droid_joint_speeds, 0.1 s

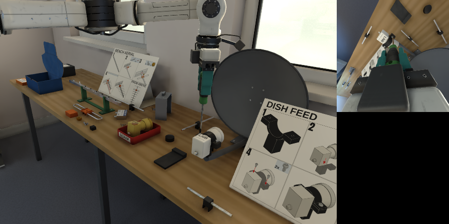R joints 14 90 83 49 -85 -95 164, 805 -429 298, 0 1 -100, 73 68 1, 33. Torso joints 392. Base. Camera 169 -772 526, 74 55 -39, 61 -79 2

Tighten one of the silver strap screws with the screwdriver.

[0.01, 0.03, -0.08, -0.04, 0.02, -0.08, -1.06, 1.00, 0.001, 0.000, 0.000, 0.00]
